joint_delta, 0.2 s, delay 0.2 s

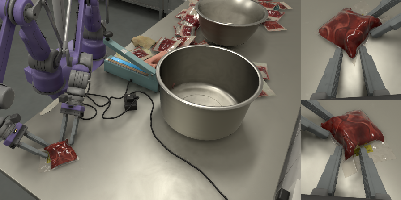R joints 66 20 131 59 89 85, 296 -513 15, 69 33 -64, 43 -90 1, 31. L joints -55 30 121 10 37 155, 324 -439 15, 27 -72 -64, -94 -34 -1, 30. Torso joints 226. Camera 913 -787 803, -38 62 -69, 85 53 1

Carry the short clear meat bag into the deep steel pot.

R500502498500500499499 L500501499501501500499
